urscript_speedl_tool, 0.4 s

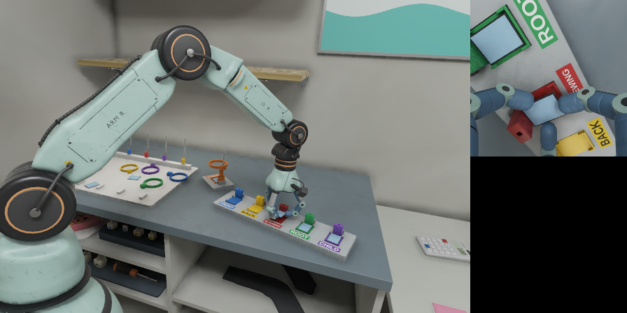R 147 457 741, -3 100 -4, -100 -2 9, 31, tips 0 -25 133, 17 10 132, -22 13 133. Base. Camera 487, 1 35 94, 100 -4 0

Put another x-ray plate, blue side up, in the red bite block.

speedl(in_tool([0.000, 0.000, 0.015, 0.04, -0.08, -0.04]), a=5)
rq_move(227)
set_thumb([0.000, 0.000, 0.000])
set_index([0.000, 0.000, 0.000])
set_middle([0.000, 0.000, 0.000])
set_base([0.000, 0.000, 0.000])
